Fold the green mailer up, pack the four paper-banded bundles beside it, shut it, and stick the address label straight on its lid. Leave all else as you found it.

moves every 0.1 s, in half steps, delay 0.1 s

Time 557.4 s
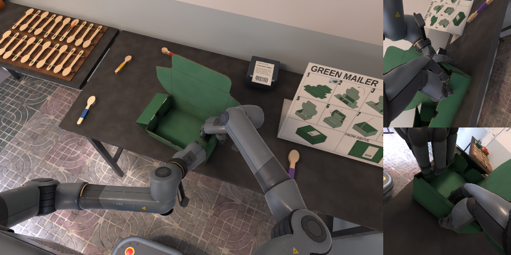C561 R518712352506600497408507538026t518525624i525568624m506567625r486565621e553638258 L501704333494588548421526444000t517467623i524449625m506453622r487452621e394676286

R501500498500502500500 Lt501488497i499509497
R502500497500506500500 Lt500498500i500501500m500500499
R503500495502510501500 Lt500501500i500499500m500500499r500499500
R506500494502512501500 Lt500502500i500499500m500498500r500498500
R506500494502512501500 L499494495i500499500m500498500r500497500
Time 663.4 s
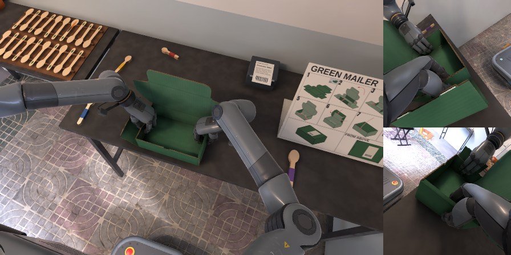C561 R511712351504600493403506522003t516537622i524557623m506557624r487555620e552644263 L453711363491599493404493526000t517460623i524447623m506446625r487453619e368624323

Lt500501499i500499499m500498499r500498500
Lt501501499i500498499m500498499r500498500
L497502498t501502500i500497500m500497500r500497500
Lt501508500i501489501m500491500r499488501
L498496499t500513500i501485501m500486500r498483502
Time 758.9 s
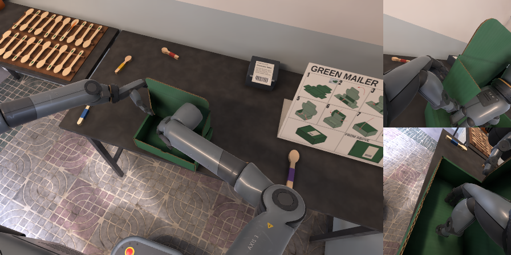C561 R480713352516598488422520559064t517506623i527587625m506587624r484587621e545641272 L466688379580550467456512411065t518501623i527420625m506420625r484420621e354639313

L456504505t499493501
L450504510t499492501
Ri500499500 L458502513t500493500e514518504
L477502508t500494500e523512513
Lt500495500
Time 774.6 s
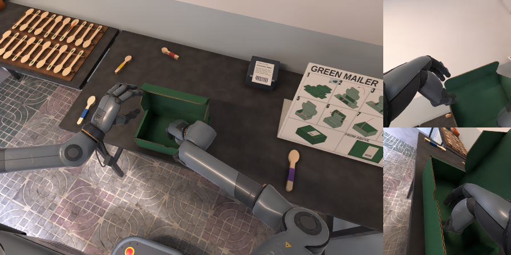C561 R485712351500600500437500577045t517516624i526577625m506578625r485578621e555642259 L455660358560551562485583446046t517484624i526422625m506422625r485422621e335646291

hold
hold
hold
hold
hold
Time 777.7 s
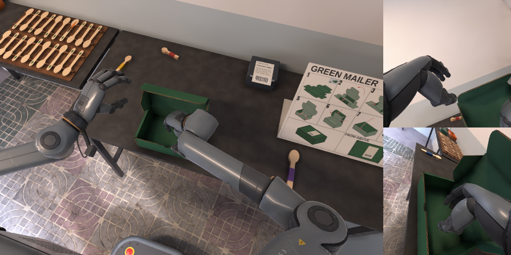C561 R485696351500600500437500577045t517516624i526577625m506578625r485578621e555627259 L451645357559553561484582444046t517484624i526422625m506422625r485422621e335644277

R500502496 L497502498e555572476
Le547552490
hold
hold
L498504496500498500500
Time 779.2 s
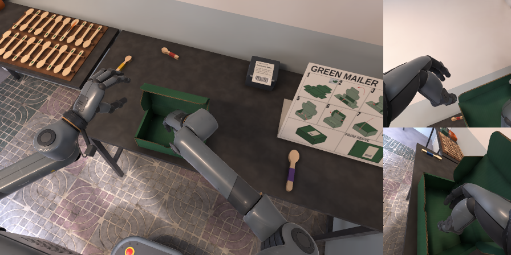C561 R485696351500600500436500577045t517516624i526577625m506578625r485578621e548648252 L450645358559553561485582445046t517484624i526422625m506422625r485422621e342658266

Re447542509
hold
hold
hold
R510480459505506503500t500499500i500501500m500501500 L479518497489494507500
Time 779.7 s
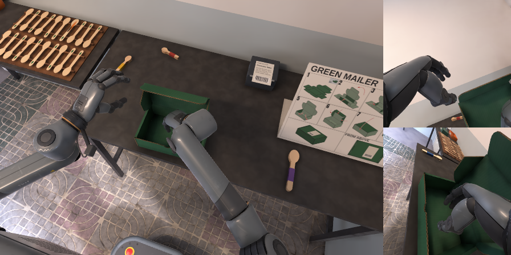C561 R485696351500600500436500577045t517516624i526577625m506578625r485578621e539658249 L450645358559553561485582444046t517484624i526422625m506422625r485422621e342658266

R522460422508512507500t500496500i500505500m500504500r500504500 L456536500478488515500
R540456415506514506500 L448540498473484519500
R557464425502514501500 L446542497473482519500
R576480440500520500500 L448544502473484519500e478442547
R589494454497526501500t500499500e519490451 L448544507473484519500
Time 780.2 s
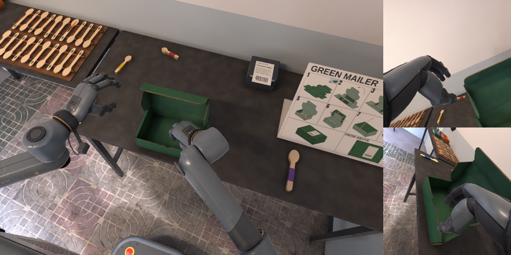C561 R493687335497600505444494583053t517512624i527582625m506582625r484582621e547658231 L440653358545570556482568429046t517484624i526422625m506422625r485422621e333646269

R589500470497530501500 L451540513472488521500
R583500483500532500500 L456538521471494522500
R580500493501536498500 L460534533471498522500
R578502497498536499500 L463532541471502522500
R578502497498534499500 L463532544472504521500
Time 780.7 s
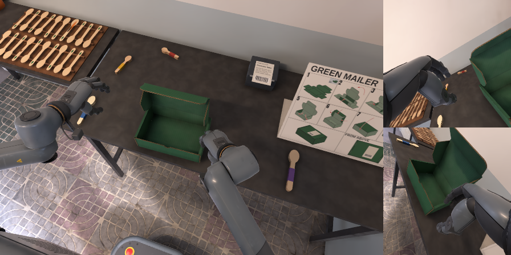C561 R516686328498600506470494595054t517512624i527582625m506582625r484582621e550657214 L427665364525589537478543412046t517484624i526422625m506422625r485422621e327628278

R579502495500526500500 L464530542470504520500
R581500491498502499500 L464530542469504521500
R584498491498478496500 L464530542472506521500
R587496493499468497500 L469530538476508518500
R588496491498464499500 L470528531479512516500
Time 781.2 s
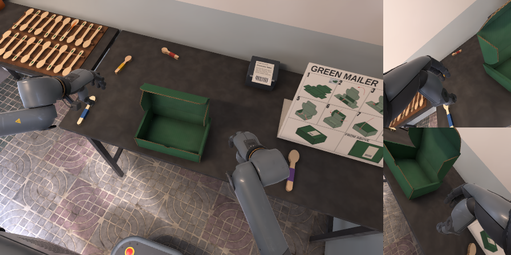C561 R538685327500600504480496598054t517512624i527582625m506582625r484582621e555651209 L417674376507599510468512406046t517484624i526422625m506422625r485422621e331615290

R588496488498464499500 L474524517487522511500
R586494487498466499500e516478556 L476520505496532502500
R586494487497466501500 L475518499500536500500
R583498488497464501500 L475518499500536500500
R585512489498464499500 L477518503502534501500
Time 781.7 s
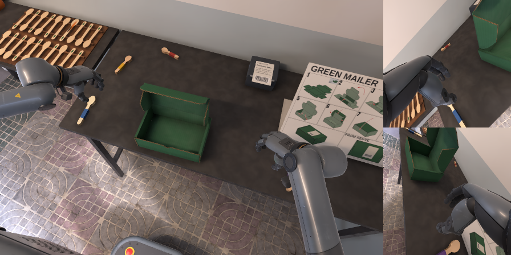C561 R564684325499600502445498584054t517512624i527582625m506582625r484582621e562640214 L410680381500600499443499418046t517484624i526422625m506422625r485422621e332611294

R585530489498466499500 L477518503503534499500
R586542487498466499500 L478518501500536500500
R578542485498466499500 L477518500500536500500
R545526489499478497500 L478516501500536500500
L478516501500536500500
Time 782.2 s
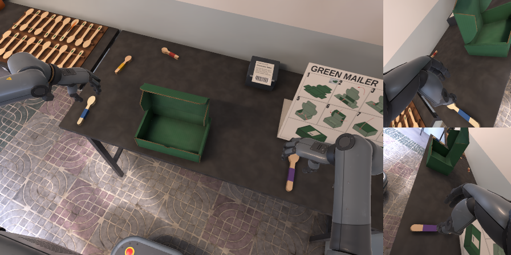C561 R584692323499600500423499564054t517512624i527582625m506582625r484582621e563638228 L405685382500600500421500439046t517484624i526422625m506422625r485422621e333610295

L478516499501538498500
R498500492 L476516498503538499500
R500502493 L478518499502536501500
L480518502500536500500
L480518502500536500500
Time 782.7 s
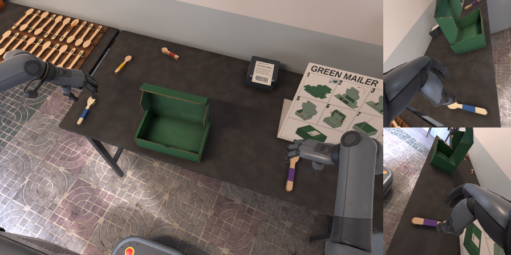C561 R586692322500600500421500561054t517512624i527582625m506582625r484582621e563637229 L399689383500600500405500469046t517484624i526422625m506422625r485422621e336616298

L478516501502536501500e553538549
L477516500502536501500e558534552
L477516500500536500500e564534553
L479516500500536500500
L481516501502534501500
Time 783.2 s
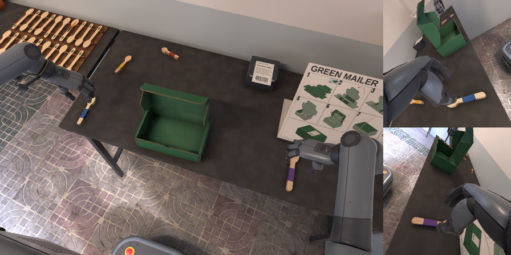C561 R586693322500600500421500561054t517512624i527582625m506582625r484582621e563637229 L394694385500600500400500504046t517484624i526422625m506422625r485422621e342621304

L488510497502520501500
hold
hold
hold
hold
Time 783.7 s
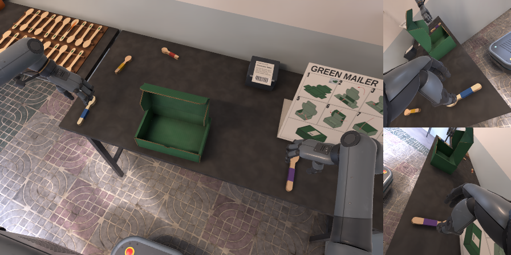C561 R586693322500600500421500561054t517512624i527582625m506582625r484582621e563637229 L392696385500600500402500520046t517484624i526422625m506422625r485422621e346624307

L498500496500500500500
R499502497
hold
hold
hold
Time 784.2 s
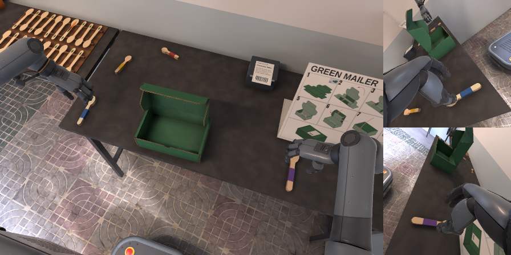C561 R586693323500600500421500561054t517512624i527582625m506582625r484582621e562637230 L391696385500600500402500520046t517484624i526422625m506422625r485422621e347624307

R503538495502496501500
R508574493502492501500
R506584494500494500500
R501574494
R495560493500498500500
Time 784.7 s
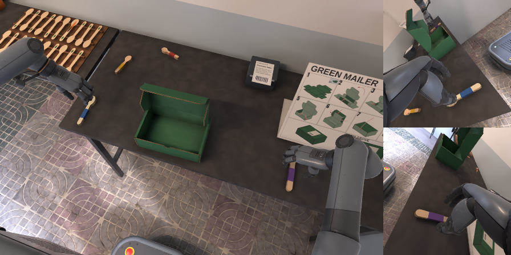C561 R588707323499600500418500557054t517512624i527582625m506582625r484582621e560640236 L392696385500600500402500520046t517484624i526422625m506422625r485422621e347624307

R493542492
R492522491
hold
hold
hold
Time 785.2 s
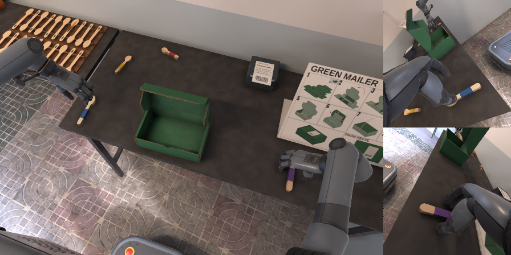C561 R588716323499600499418500557054t517512624i527582625m506582625r484582621e557642241 L391696385500600500402500520046t517484624i526422625m506422625r485422621e347624307

hold
hold
R492496493
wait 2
R492496493t500505500i500495500m500495500r500495500
hold
Rt500505500m500495500r500495500
Rt500504500i499494500m500495500r500495500
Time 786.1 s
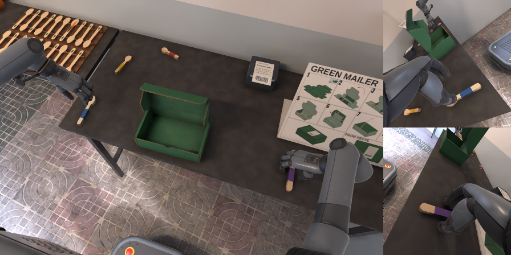C561 R588715323499600499418500557046t517516624i526578625m506577625r485578621e557642241 L391696385500600500402500520046t517484624i526422625m506422625r485422621e347624307

Rt500504500i499494500m500495500r500494500
Rt500504500i499493500m500495500r500494500
Rt500504500i499493500m500495500r501494500
Rt500504500i499493500m500495500r501494500
Rt500504500i499493499m500495500r501494500
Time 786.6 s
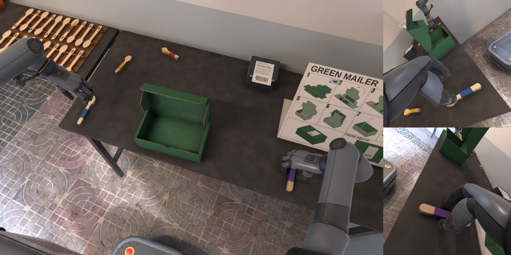C561 R588715323499600499418500557031t517521624i525568625m506570625r485569621e557642241 L391696385500600500402500520046t517484624i526422625m506422625r485422621e347624307

Rt500505500i499493499m500495500r501494500
Rt500505500i499494500m500495500r501494499
Rt500505500i500495500m500495500r501494499
Rt500505500i500495500m500495500r501494500
Rt500503500i499494500m500495500r500495500
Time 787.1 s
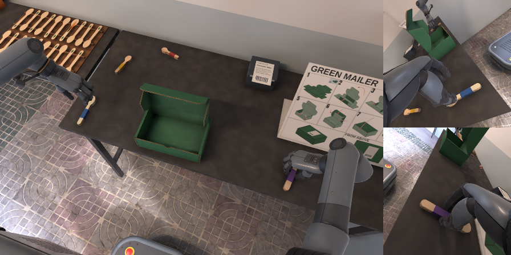C561 R588715323499600499418500557017t517527624i525559625m506562625r486561621e557642241 L391696385500600500402500520046t517484624i526422625m506422625r485422621e347624307

Rt500501500i500499500m500495500r500501500
R492496493m500495500
Rt500505499i500496499m500499500r500499499
Rt501513497i499491498m500498499
Rt501520494i499488496m500496497
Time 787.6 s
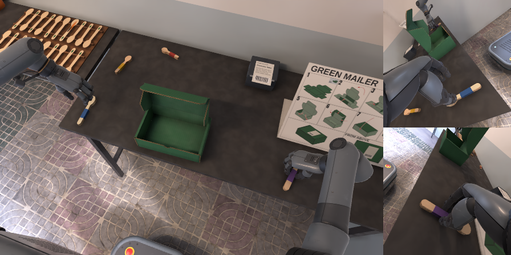C561 R588715323499600499418500557014t517527624i524557625m506558625r486559621e557642241 L391696385500600500402500520046t517484624i526422625m506422625r485422621e347624307

Rt502524493i499486495m500494497r500498499
Rt502523493
hold
Ri499486494
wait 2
R492462493
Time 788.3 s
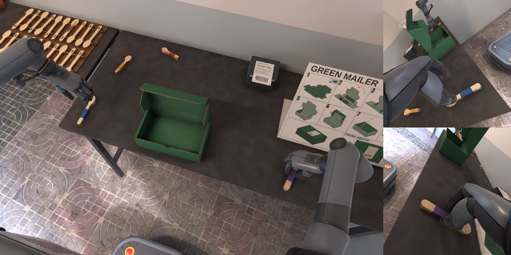C561 R588715323499600499418500557012t516528624i524556625m506558625r486558620e557642241 L391696385500600500402500520046t517484624i526422625m506422625r485422621e347624307

R490426494503502499500
R477410496503510499500
R458414497502518501500e514486480
R445422499502524501500
R436436503503528502500
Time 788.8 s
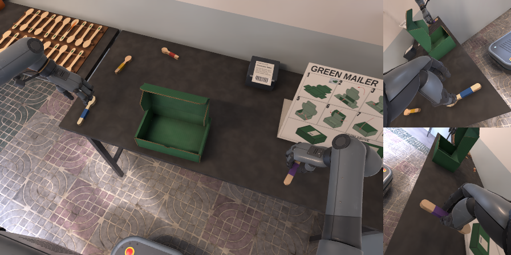C561 R583698323500600500421500562012t516528624i524556625m506558625r486558620e561640229 L391696385500600499402500520046t517484624i526422625m506422625r485422621e347624307

R426464504502532504500
R420488502502536504500
R416496502503538502500
R414498501503536502500t504522493m500494497r500499500
R414498501503536502500
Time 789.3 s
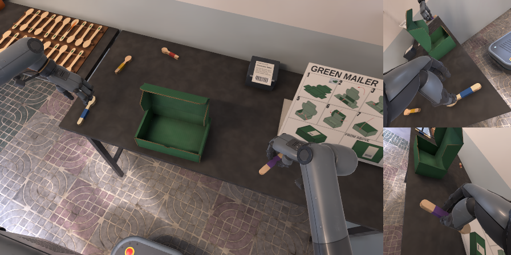C561 R563688326500600502444499583012t516528624i524556625m506558625r486558620e561641214 L391696385500600499402500520046t517484624i526422625m506422625r485422621e347624307

R414498501502536504500
R414498501502536504500
R415500504503536502500
R414500506503536502500
R411498506502534501500
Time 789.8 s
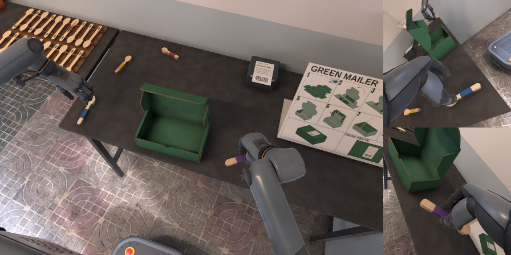C561 R540687328499600504475496597012t517529624i524557625m506558625r486558621e556649210 L391696385500600500402500520046t517484624i526422625m506422625r485422621e347624307

R407500513503528499500
R402504522501522498500
R398506524500518500500
R398506524500518500500
R399506523501518498500
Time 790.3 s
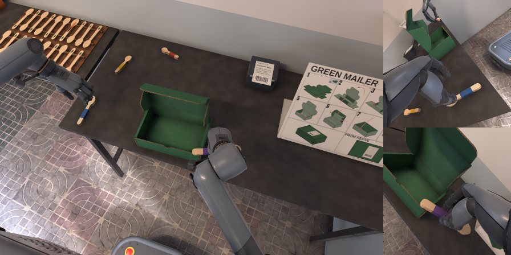C561 R514687334500600505501495600012t517529624i524557625m506558625r486558621e544662221 L391696385500600500402500520046t517484624i526422625m506422625r485422621e347624307

R399506523501518498500
R399506523500518500500
R399506523500518500500
R403508525503516499500
R414516529504516500500
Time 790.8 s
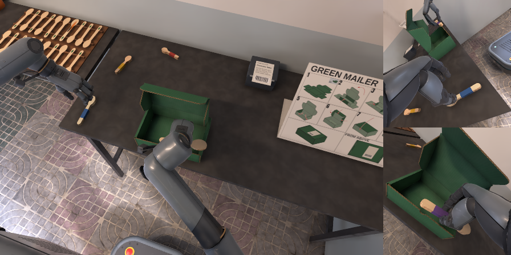C561 R486688341501600505519495598012t517529624i524557625m506558625r486558621e527670238 L391696385500600500402500520046t517484624i526422625m506422625r485422621e347624307

R455544539510510499500e465492549
R495570548516502496500e494490531
R518572552519500495500
R523562552521498496500
R519554550523498497500
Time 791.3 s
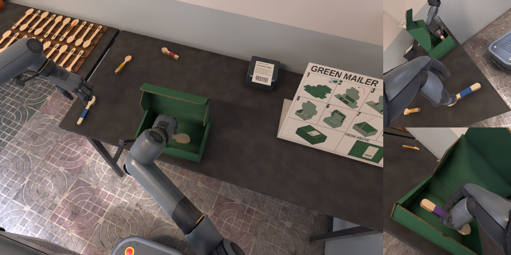C561 R476700354505599514526485595012t517529624i524557625m506558625r486558621e519670246 L391696385500600500402500520046t517484624i526422625m506422625r485422621e346624307

R518548545521500496500
R514544529514500496500
R507538511
R506524501
R505510496
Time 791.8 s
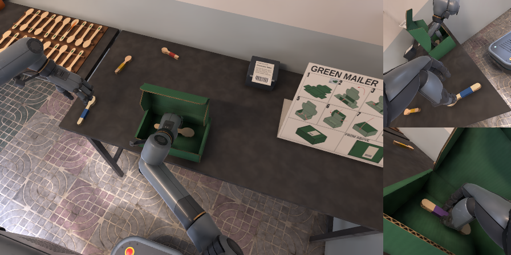C561 R479712365508596528525471593012t517529624i524557625m506558625r486558621e517670248 L391696385500600500402500520046t517484624i526422625m506422625r485422621e346624307

R503502495502500501500
hold
hold
Rt502516495i499489496m500495498
Rt501506499i500496499m500498499
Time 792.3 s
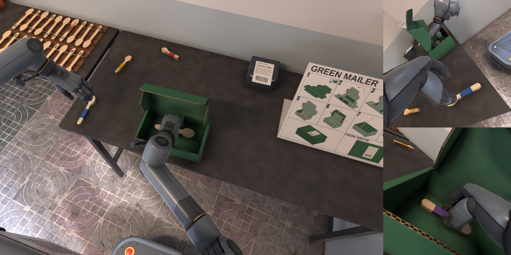C561 R479713365508596528525471592012t517529624i524557625m506558625r486558621e517670248 L391696385500600500402500520046t517484624i526422625m506422625r485422621e346624307

Rt500499500i500501500m500501500r500501500
Rt500499500i500501500m500501500r500502500
Rt500498500i500502500m500502500r500503500
Rt500497500i500502500m500502500r500503500
Rt500494500i501506499m500507499r500506500
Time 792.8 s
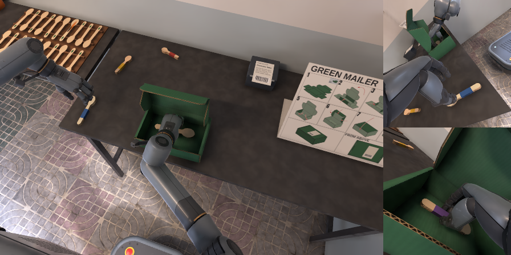C561 R480713365508596528525471592016t517527624i525560626m506560625r486561621e517670248 L391696385500600500402500520046t517484624i526422625m506422625r485422621e346624307

Rt499490500i501512499m500510500r499509500
Rt499490500i501510499m500508500
Rt499490500i500505500
hold
Rt499493500
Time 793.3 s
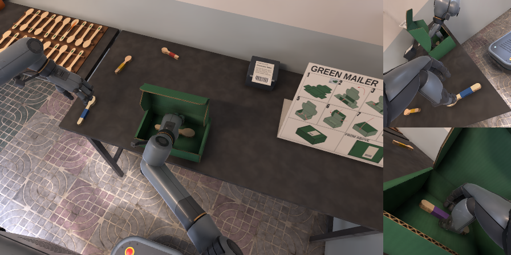C561 R480713365508596528525471592032t517521623i526571625m506570625r485570621e517670248 L391696385500600500402500520046t517484624i526422625m506422625r485422621e346624307

hold
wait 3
R498478487497500501500t499495501 L495534488500486500500t500501500i500499500m500499500r500499500
R494450474492500502500e508488518 L494570483500474500500
R487436451482498503500t500502501e510488515 L494582483501478498500i500499500
R480434431474498506500t501507500e503494511 L497574489
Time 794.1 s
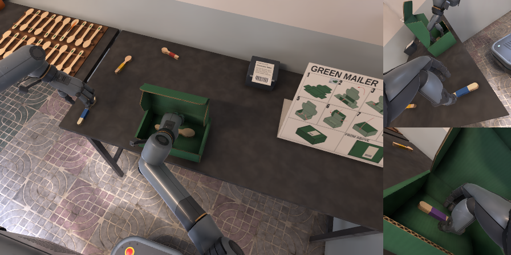C561 R479708363506596526526474593038t516515624i526570625m506570625r485570621e518670247 L391704384500600499401500511047t516485624i526422625m506421625r485421621e345626305

R478430425474500506500t501507500e496496514 L498560492502496501500
R489428431477500503500t500505500 L501544494502498501500
R523446444485494503500 L501522494
R560470456490486501500 L500508493
R585488464493482500500
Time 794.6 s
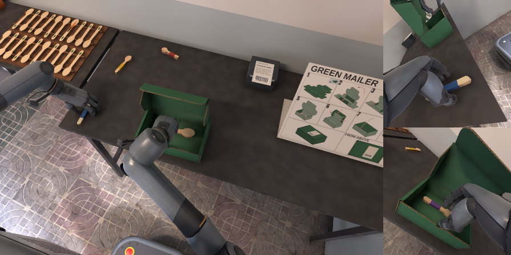C561 R478690345501600507524493597031t517523624i526570625m506570625r485570621e521670244 L390717383500600500400500507048t517486624i526421625m506421625r485421621e349633305

R599496469496480500500
R602498471496480500500 Lt501500500
R602496471496482500500
R601496473498482499500e563462471 Lt501499500
R602498471498480499500e560458472 Li500499500
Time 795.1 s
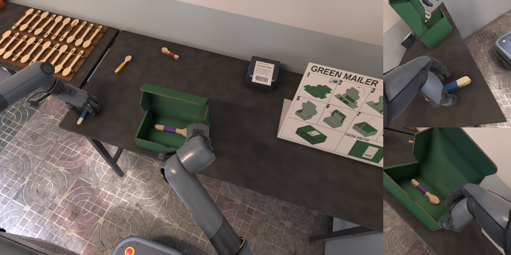C561 R503687336500600503506497600030t516523624i526570625m506570625r485570621e538666228 L390717383499600500400499507049t516486624i526422625m506421625r485421621e349633305

R602498471497480501500
R602498471497482501500
R602498471497482501500
R595498472496482500500
R559500481498490499500
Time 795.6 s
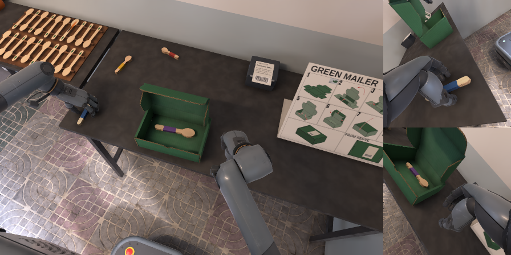C561 R531686328500600501487499599030t516523624i526570625m506570625r485570621e552654213 L390717383499600500400499507049t516486624i526421625m506421625r485421621e349633305

R520502493
Lt501498500
hold
hold
hold
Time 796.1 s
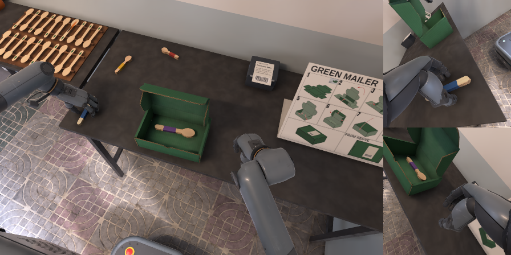C561 R539686326500600500483500599030t516523624i526570625m506570625r485570621e555651210 L390717383499600500400499507049t517486623i526421625m506421625r485421621e349633305

R502504497
R502506497 Lt502498500
hold
hold
Li500499501
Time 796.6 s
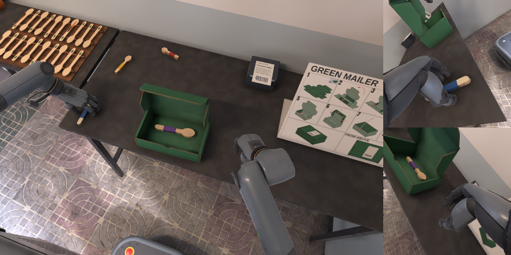C561 R539686326500600500483500599030t516523624i526570625m506570625r485570621e555651210 L390717383499600500400499507048t517486623i526421625m506421625r485421621e349633305

hold
Lt501494500i500505500m500505500r500505500
Lt500495500i499506500
Lm500505500r500505500
Li499506500m500505500r500505500
Lt500495500i499507499m500505500r500505500
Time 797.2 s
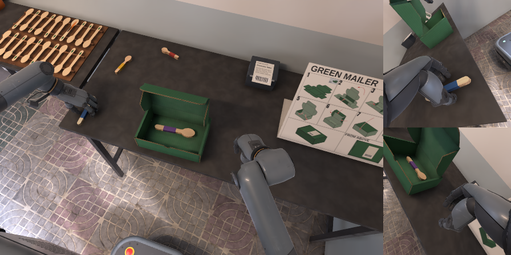C561 R539686326500600500483500599030t516523624i526570625m506570625r485570621e555651210 L390717383500600500400500507042t517484624i526424625m506426625r485426621e349633305

Lm500505500r500505500
Lt500495500i499507500m500505500r500505500
Lt500495500i500504500m500505500r500505500
Lt500495500i500505500m500505500r500505500
Lt500494500i499506500m500505500r500505500
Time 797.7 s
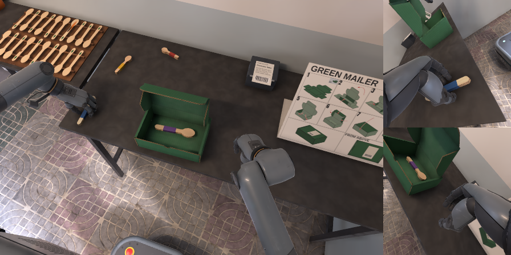C561 R539686326500600500483500599030t516523624i526570625m506570625r485570621e555651210 L390717383499600500400499507032t517482624i525432625m506434625r486435621e349633305

Lt500493500m500505500r500505500
Lt500492500i499505500m500505500r500505500
Lt500491500i499507500m500505500r500505500
Lt500490500m500505500r500505500
Lt500490499i499507500m500505500r500505500
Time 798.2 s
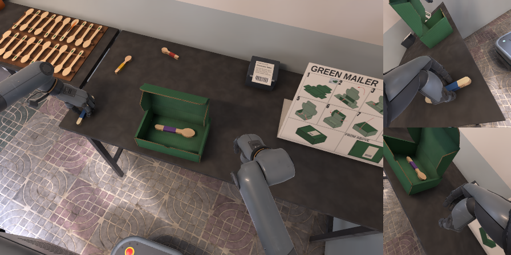C561 R539686326500600500483500599030t516523624i526570625m506570625r485570621e555651210 L390717383499600500400499506021t516478625i525440625m506442625r486442621e349633305

Lt500488499i499507500m500505500r500506500
R502504497 L503510495t501487499m500505500
Lt501492499i500504499m500501500
L503510495t501486496i500506497m500502498r500502499
Lt502479494i499509496m500504497r500503499
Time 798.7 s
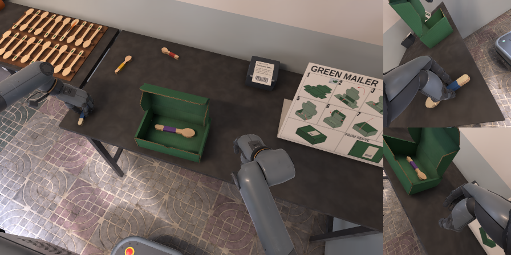C561 R539686326500600500483500599030t516523624i526570625m506570625r485570621e555651209 L390717383499600500400499506012t516475625i524447626m506447625r487448622e349633305

Lt503473491i499511495m500505497
Lt503474492r500503499
Lt503474492i499512495m500505498
hold
hold
L503496495
